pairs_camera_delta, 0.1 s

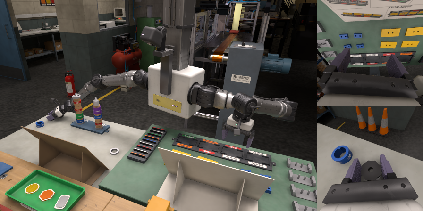R -853 86 1702, -88 48 0, -24 -43 87, 48. L 338 148 941, -1 90 44, -80 -27 53, 94. Base. Camera 865, 2 -90 -44

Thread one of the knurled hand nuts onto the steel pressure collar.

R: position x=+3 y=-25 z=-12 rotation rx=+0.0 ry=+0.0 rz=+0.1 grip=-16 | L: position x=+0 y=+0 z=+0 | base forward=+0 left=+0 turn_left=+0.0
